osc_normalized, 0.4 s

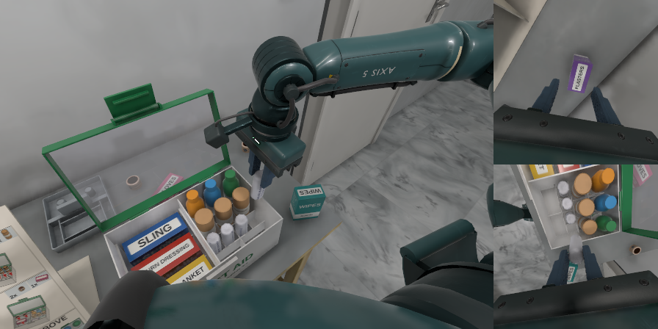R 360 -164 215, 11 4 -99, 96 25 12, 25. L 529 573 144, -1 1 -100, 77 64 0, 56. Base. Head -22 47. Camera 103 -30 553, 63 -26 -73, -38 -92 0

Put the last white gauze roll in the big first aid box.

[-0.005, 0.015, -0.232, 0.000, 0.000, 0.000, 0.63, 0.015, 0.046, -0.248, 0.000, 0.000, 0.000, -0.02, 0.000, 0.000, 0.000, 0.000, 0.000]
